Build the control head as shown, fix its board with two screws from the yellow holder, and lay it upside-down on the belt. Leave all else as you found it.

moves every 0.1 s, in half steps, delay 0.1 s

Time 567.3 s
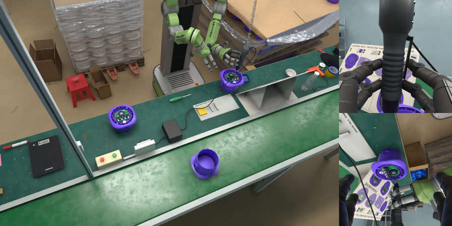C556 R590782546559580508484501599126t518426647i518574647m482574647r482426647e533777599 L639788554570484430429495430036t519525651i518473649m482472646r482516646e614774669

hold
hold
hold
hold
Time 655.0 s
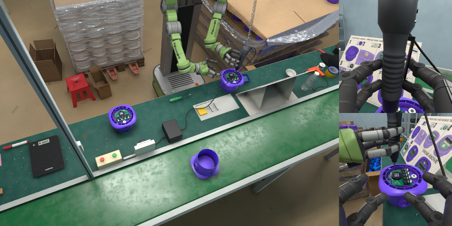C556 R604801544592531524526498404087t518449647i518551647m482521647r482479647e529772603 L639789554571495429429494430036t519525651i518473649m482473645r482516646e615776672

hold
hold
hold
hold
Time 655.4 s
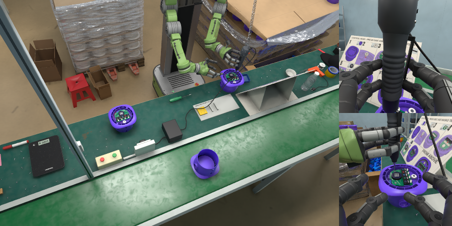C556 R604801544592531524526498404087t518449647i518551647m482521647r482479647e529772603 L639789554571495429429494430036t519525651i518473649m482473645r482516646e615776672

hold
hold
hold
L501502502
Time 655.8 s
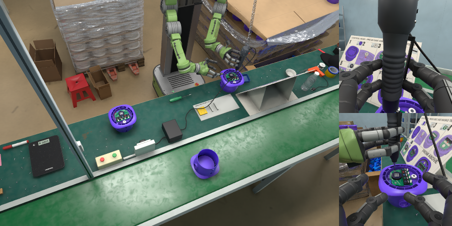C556 R604801544592531524526498404087t518449647i518551647m482521647r482479647e529772603 L639789554571495429429494430036t519525651i518473649m482473645r482516646e615776672

R501500502 L501504502
R501502502e500506500 Le501506502
R501502502 L502506503
hold
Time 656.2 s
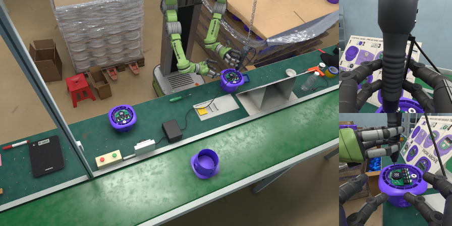C556 R604802544592531524526498404087t518449647i518551647m482521647r482479647e529773603 L640790554571495429429494430036t519525651i518473649m482473645r482516646e615777672

hold
L499502503
hold
hold
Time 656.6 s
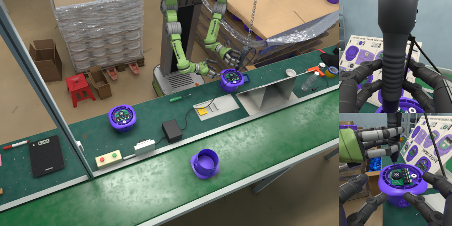C556 R604802544592531524526498404087t518449647i518551647m482521647r482479647e529773603 L640790554571495429429494430036t519525651i518473649m482473645r482516646e615777672

hold
hold
hold
hold
